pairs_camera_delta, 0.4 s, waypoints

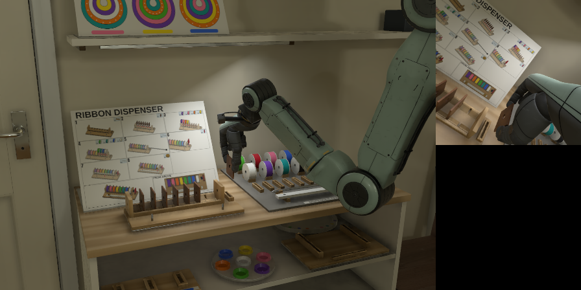R 37 49 1314, -3 93 36, -35 -34 87, 28, tips 20 23 149, 20 88 150, 8 53 76, -13 51 68. Base. Camera 542, 0 -96 -28

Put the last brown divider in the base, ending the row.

position x=-62 y=+27 z=-26 rotation rx=+0.7 ry=-0.2 rz=+0.4 grip=-15 thumb thumb_x=+1 thumb_y=+14 thumb_z=-2 index index_x=+2 index_y=-14 index_z=-2 middle middle_x=+0 middle_y=+0 middle_z=+0 ring ring_x=+0 ring_y=+0 ring_z=+0 | base forward=+0 left=+0 turn_left=+0.0
